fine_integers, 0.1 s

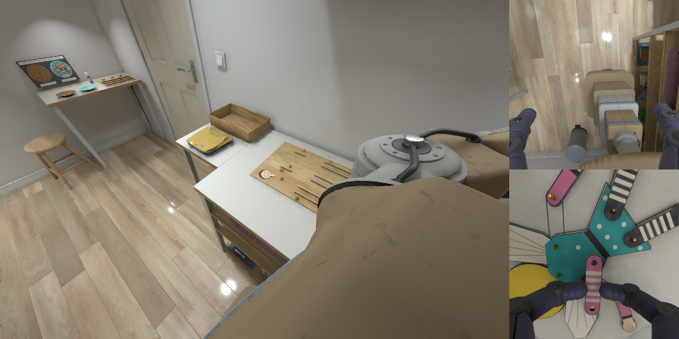R -192 -699 48, 0 0 -100, 62 79 0, 11, tips 0 -15 131, 0 13 131. L 384 142 410, 0 0 -100, 0 -100 0, 126, tips 0 75 146, 0 -74 147. Base. Head -50 45. Camera 69 -66 584, 45 -54 -71, -77 -64 0
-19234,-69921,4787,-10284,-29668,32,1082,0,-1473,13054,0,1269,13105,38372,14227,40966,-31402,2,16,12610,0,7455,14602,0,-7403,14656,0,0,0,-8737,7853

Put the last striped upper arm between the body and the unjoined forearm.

-18947,-69904,4858,-10275,-29639,49,0,0,-534,12494,0,-184,12253,38785,14227,40849,-31401,2,69,12610,0,7455,14602,0,-7403,14656,-1183,2,-1,-8709,7849
